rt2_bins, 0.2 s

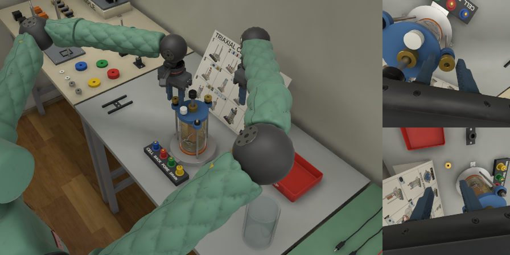R 871 -28 294, 0 0 -100, -100 -4 0, 47. L 732 179 230, 0 0 -100, -25 97 0, 37. Base. Camera 82 -666 1151, 46 54 -71, 76 -65 -1

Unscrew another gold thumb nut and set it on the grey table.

0 128 128 128 128 128 128 145 128 128 128 128 128 50 168 128 128 128
